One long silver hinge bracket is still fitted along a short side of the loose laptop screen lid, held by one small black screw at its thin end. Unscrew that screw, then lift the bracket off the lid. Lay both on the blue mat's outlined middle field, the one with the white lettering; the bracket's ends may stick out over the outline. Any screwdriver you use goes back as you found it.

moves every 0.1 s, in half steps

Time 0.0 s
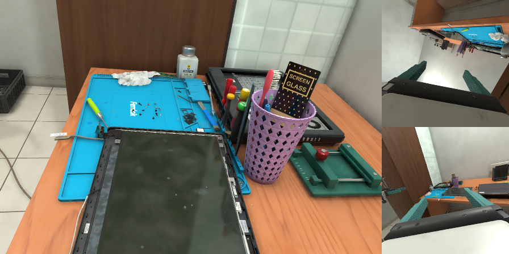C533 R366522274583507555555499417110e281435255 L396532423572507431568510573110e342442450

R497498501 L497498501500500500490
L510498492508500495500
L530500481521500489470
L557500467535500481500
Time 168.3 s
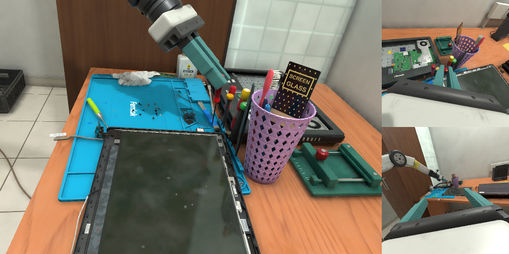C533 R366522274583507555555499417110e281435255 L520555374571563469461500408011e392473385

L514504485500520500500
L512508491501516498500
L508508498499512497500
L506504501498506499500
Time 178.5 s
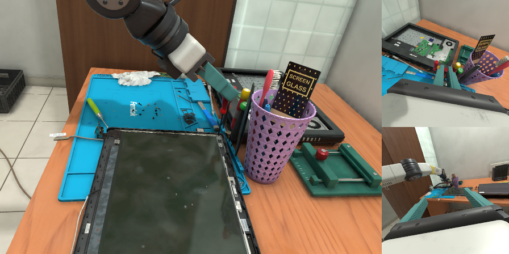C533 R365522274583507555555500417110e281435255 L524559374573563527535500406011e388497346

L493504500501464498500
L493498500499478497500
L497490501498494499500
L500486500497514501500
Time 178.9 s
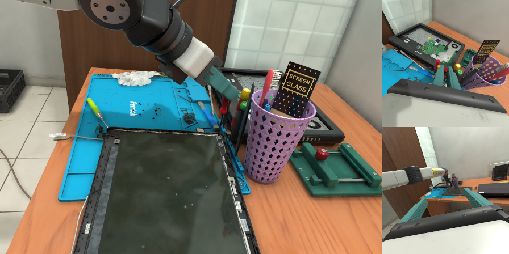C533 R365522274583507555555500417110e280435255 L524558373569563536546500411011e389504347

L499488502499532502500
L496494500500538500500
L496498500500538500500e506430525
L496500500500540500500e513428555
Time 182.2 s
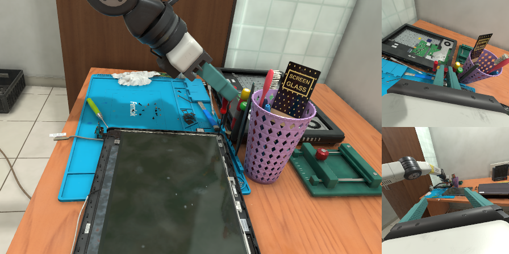C533 R365522274583507555555500417110e281435255 L524558374574563524531500405011e388497345

L495504501498462499500
L495498501498476499500
L496490502
L497486501498514499500
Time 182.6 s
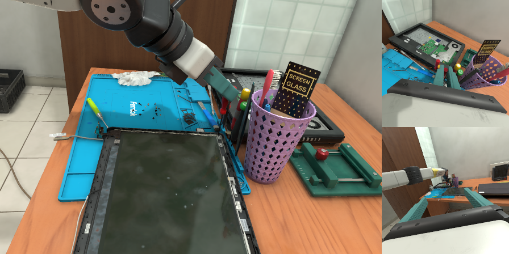C533 R365522274583507555555500417110e280435255 L524558374569563537548500412011e389505348

L498488499500530500500
L497494501500538500500
L496498502500540500500e507430523
L496500500500540500500e512428549
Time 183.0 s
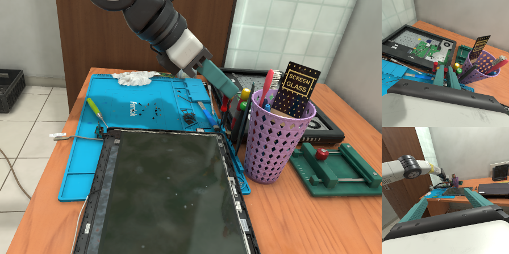C533 R365521274583507555555499417110e281435255 L524557374576562518523499403011e388491346

L496500500500540500500e518430579
L498496496499540502500e517442595
L497496493502542501500e516466594
L496496495500548500500e514490585
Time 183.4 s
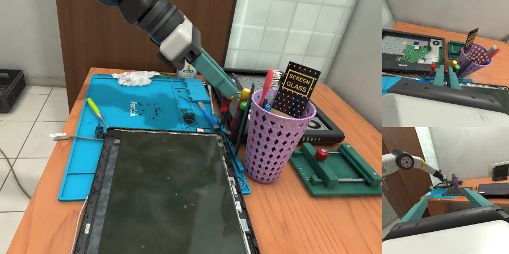C533 R365521274583507555555499417110e280435255 L524557373578563496494500400011e391477365

L496496495500554500500e516518582
L496496495500554500500
L495500497500546500500
L495502497500534500500
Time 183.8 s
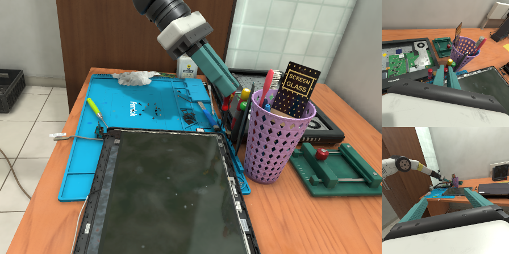C533 R365521274583507555555499417110e280435255 L524556372571562468459500409011e394482380

L494502499500522500500
L494500499500514500500
hold
hold
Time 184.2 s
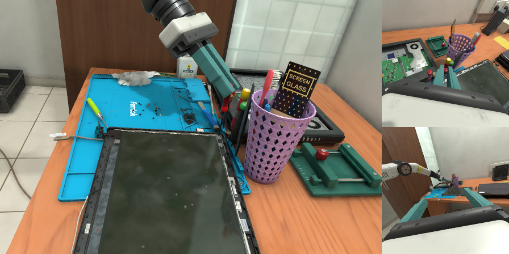C533 R366522274583507555555499417110e281435255 L524557372567563460449500414011e395488385

hold
L495508501
L495516504498498499500
L498510503498484499500
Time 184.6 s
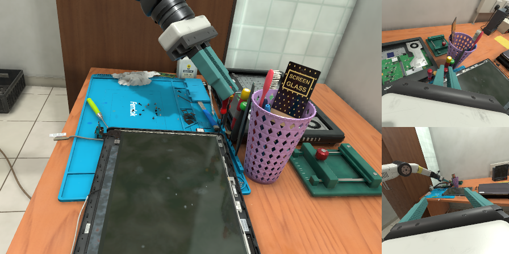C533 R365521274583507555555499417110e281435255 L524558372567562460449500414011e395488385

L498506503500468500500
L497506501502462501500
L495506501500460500500
L496506502499460502500
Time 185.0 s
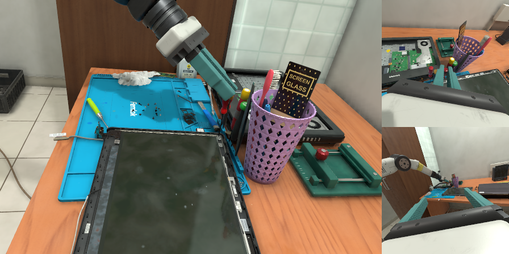C533 R365522274583507555555499417110e281435255 L524558373576562479473500404011e393478376

L495508501499462502500
L493510503499462502500
L493510503499460502500
L493510503499460502500
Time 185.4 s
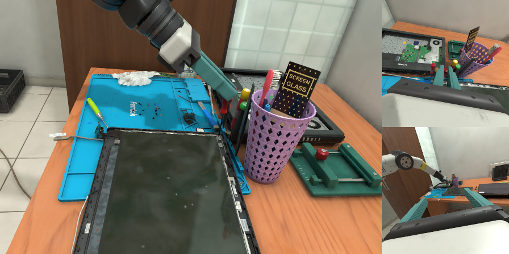C533 R365521274583507555555499417110e281435255 L524558373578562502502500400011e391479361

L493510503499462502500
L493508503500462500500
L493508503500460500500
L495506501500460500500
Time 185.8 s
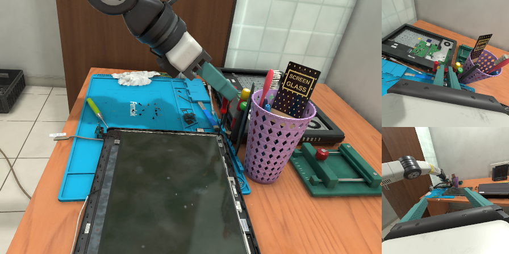C533 R365522274583507555555500417110e281435255 L524558374575562523531499405011e388496345

L495506501500462500500
L495500501500474500500
L497490501500492500500
L497488501498514499500
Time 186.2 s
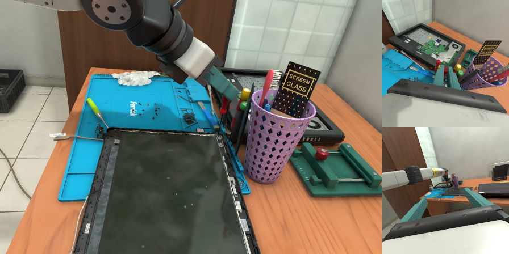C533 R365522274583507555555500417110e280435255 L524558374569563537548500412011e389505348

L498488499498530499500
L497494498500536500500
L496498500500538500500e505432522
L496500500500540500500
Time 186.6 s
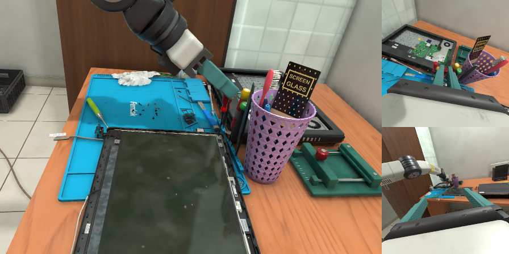C533 R365521274583507555555499417110e280435255 L524557374576562518524499403011e388491346

L496498500500540500500
L495496497500540500500
L497496493502542501500
L497496493500546500500
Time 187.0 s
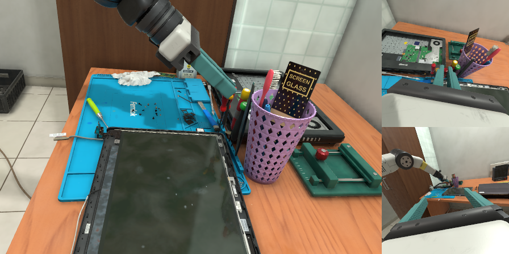C533 R365521274583507555555499417110e280435255 L524557373578562496495500400011e391477365

L497496493500554500500
L498496496500556500500
L495500497500548500500
L492502498500536500500
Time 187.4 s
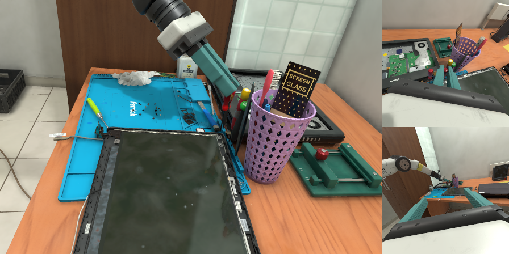C533 R366521274583507555555499417110e280435255 L524557372572562468459500409011e394482380

L494500499500524500500
L496500500499514502500
hold
hold
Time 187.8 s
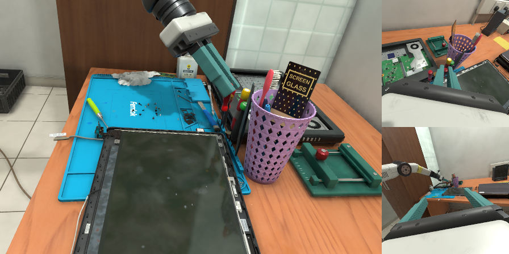C533 R366522274583507555555499417110e281435255 L524557372567563460449499414011e395488385

L496498500
hold
L496502500
L494510499501500498500
L493514500499494497500
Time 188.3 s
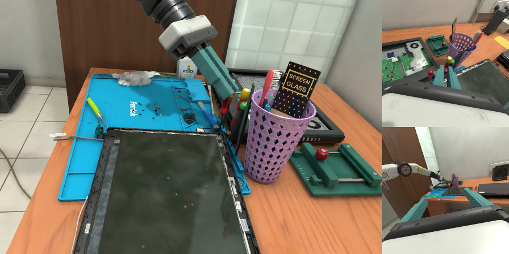C533 R366521274583507555555499417110e281435255 L524558372568562460449500414011e395488385

L497508501498482499500
L496508500500472500500e495470455
L497508498502466501500
L496508502499464502500
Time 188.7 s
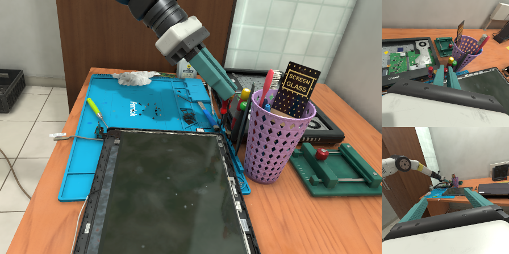C533 R365521274583507555555499417110e281435255 L524558372575562476469501405011e394480377

L496508502499466502500
L495508501499466502500
L493510503499466502500
L492510505497466501500
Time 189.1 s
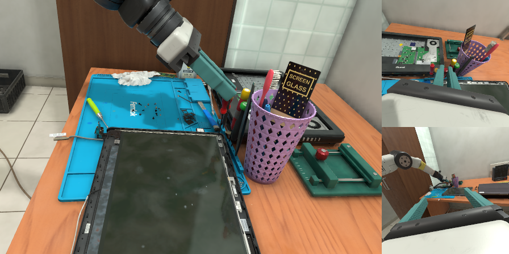C533 R365522274583507555555499417110e281435255 L524558373579562496494500400011e392477368

L492512505497466501500
L493512503499464502500
L493510503499464502500
L493508503499464502500
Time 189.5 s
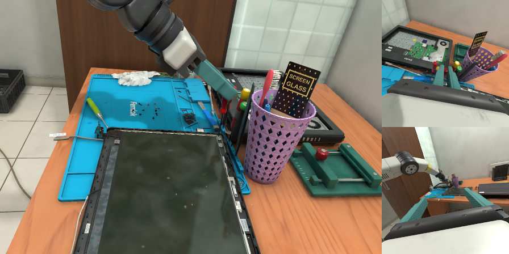C533 R365522274583507555555500417110e281435255 L524558374577562516521499402011e389486350

L495508504499466502500
L496508500502466501500
L495506501500464500500
L495504501500470500500
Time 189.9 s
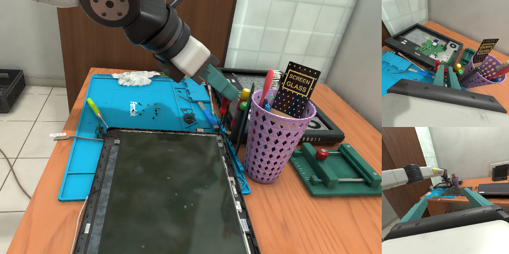C533 R365522274583507555555500417110e280435255 L524558374570562535545500411011e388503345

L495496501500484500500
L497490501498502499500
L498488499498522499500
L497490501500534500500
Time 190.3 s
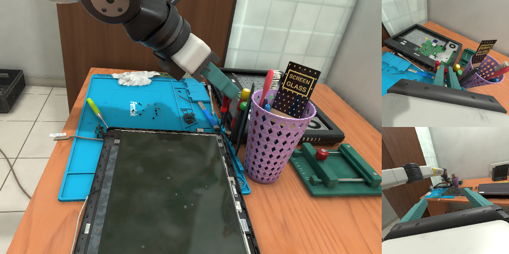C533 R365522274583507555555499417110e280435255 L524557374572562530538499408011e388502345

L496494500500536500500
L496498500500538500500e509428531
L497500498500538500500e514428558
L496500500500538500500
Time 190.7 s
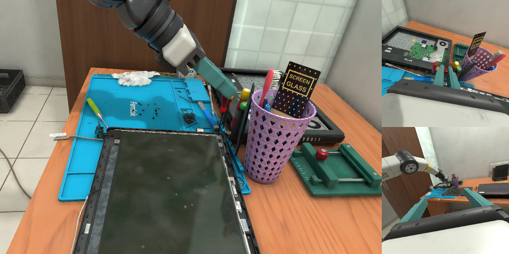C533 R365521274583507555555499417110e280435255 L524558374578562509512499401011e389485350

L495496497500540500500
L496494495500542500500
L499496495499546502500
L497498493500554500500
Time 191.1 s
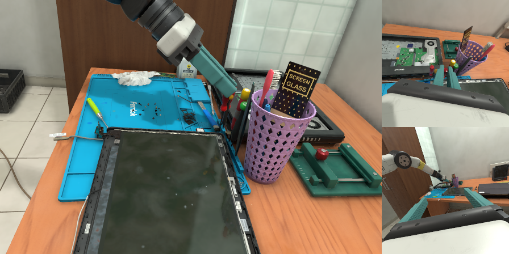C533 R365521274583507555555499417110e280435255 L524557373577562484481499402011e392476370

L496498495500554500500
L495498497500546500500
L492502498500534500500
L494502499500522500500
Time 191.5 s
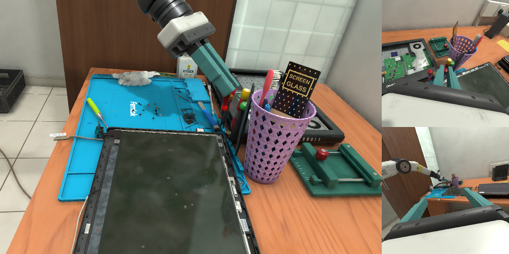C533 R366521274583507555555499417110e280435255 L524557372569562462452500412011e394483382

L494500499500514500500
hold
L496498500
hold
hold
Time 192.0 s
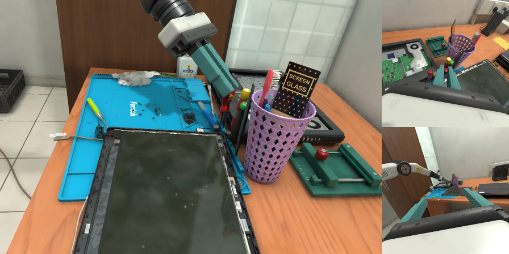C533 R366522274583507555555499417110e281435255 L524557372567562459449500414011e395487385

L497500501
L497504501
L497508501
L498510499500498500500
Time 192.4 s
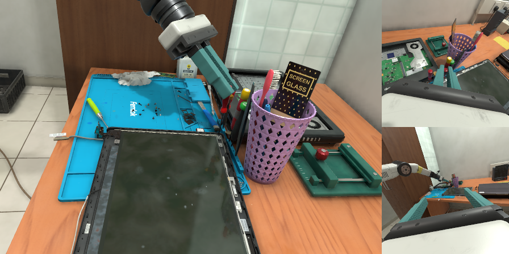C533 R366521274583507555555499417110e280435255 L524558372567562459449500414011e395488385

L498506499500486500500
L497506501500472500500
L496506500500466500500e492462451
L496506500500466500500e492472451
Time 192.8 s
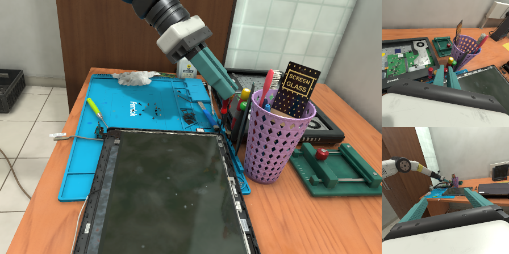C533 R365521274583507555555499417110e281435255 L524558372574562472464500407011e394481379

L495506501499466502500e493482454
L493508503497466501500e493492454
L493508503497464501500e493502446
L495510501499464502500
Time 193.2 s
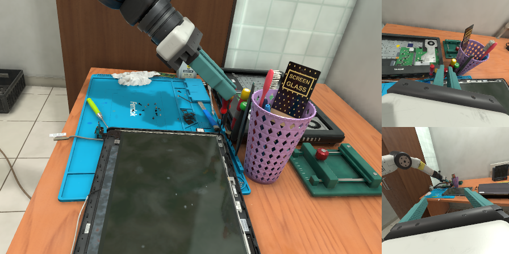C533 R365521274583507555555499417110e281435255 L524558373579561492490500401011e392477368

L493510503499466502500
L493510503499466502500
L493510503499466502500
L493508500500464500500
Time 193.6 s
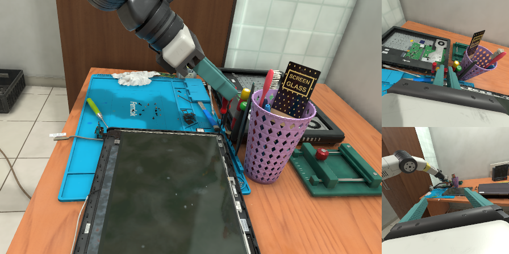C533 R365522274583507555555499417110e281435255 L524558374578562511515499401011e389485351

L493508500500464500500
L493506500500466500500
L495506501500466500500
L495506501500466500500
